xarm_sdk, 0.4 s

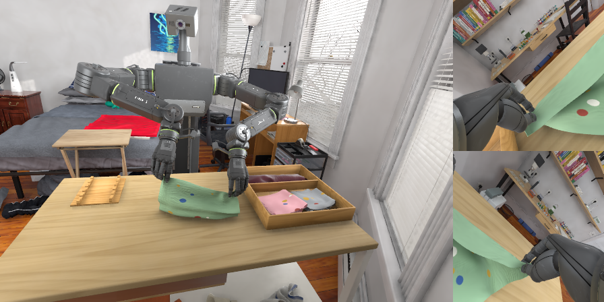R 572 -95 142, 4 -15 -99, 99 -14 6, 0, tips 13 37 103, 18 46 106, 2 42 104, -11 39 102, -23 40 92. L 605 116 90, 6 -7 -100, -99 14 -7, 0, tips 14 -37 103, 17 -48 106, 1 -45 104, -11 -40 102, -23 -41 92. Base. Camera 1226 -97 499, -89 26 -37, 25 96 8
right.set_servo_cartesian([572.3, -95.1, 142.2, 176.5, 8.2, 81.5])
right.set_gripper_position(0)
right.move_thumb(12.6, 37.5, 102.9)
right.move_index(18.5, 45.6, 106.4)
right.move_middle(1.5, 41.6, 103.8)
right.move_ring(-10.8, 38.6, 102.0)
right.move_little(-22.6, 40.2, 91.6)
left.set_servo_cartesian([604.7, 116.4, 90.3, -176.2, -3.5, -98.3])
left.set_gripper_position(0)
left.move_thumb(13.9, -36.6, 102.6)
left.move_index(17.4, -48.0, 105.7)
left.move_middle(0.6, -45.2, 104.3)
left.move_ring(-10.8, -40.2, 102.2)
left.move_little(-23.0, -41.5, 91.7)
base.move(0.0, 0.0, 0.0)

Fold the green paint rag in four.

right.set_servo_cartesian([593.2, -103.4, 139.6, 177.1, 8.1, 83.7])
right.move_thumb(18.4, 72.0, 79.0)
right.move_index(15.0, 19.0, 92.2)
right.move_middle(4.1, 33.2, 99.2)
right.move_ring(-10.8, 38.9, 102.0)
right.move_little(-22.7, 40.6, 91.6)
left.set_servo_cartesian([608.5, 108.6, 89.6, -176.3, -3.6, -97.3])
left.move_thumb(18.1, -69.5, 80.6)
left.move_index(16.2, -24.3, 93.6)
left.move_middle(4.1, -35.3, 98.8)
left.move_ring(-10.7, -40.7, 102.2)
left.move_little(-22.8, -42.1, 91.7)
base.move(0.0, -0.2, 0.0)
